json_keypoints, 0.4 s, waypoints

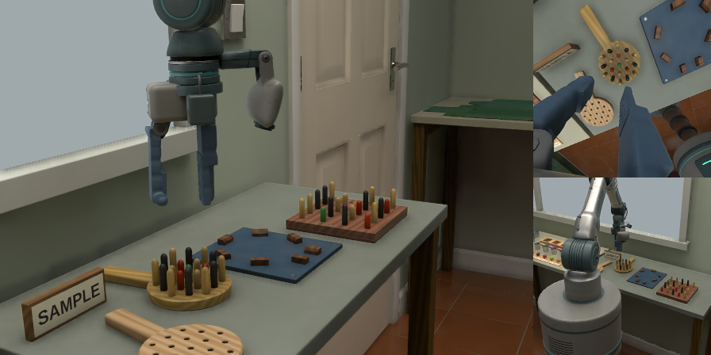R 631 115 972, 0 0 -100, -78 -62 1, 44. Base. Camera 235 839 1200, 37 -90 -25, -93 -38 -2
{"arm": {"points": [631.6, 115.7, 1091.8, 656.4, 135.1, 971.6, 606.1, 95.1, 972.0]}, "base": [0.0, 0.0, 0.000]}

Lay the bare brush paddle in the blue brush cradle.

{"arm": {"points": [676.1, 200.8, 1048.3, 687.7, 230.3, 928.2, 663.9, 170.7, 928.5]}, "base": [0.2, 0.0, 0.000]}
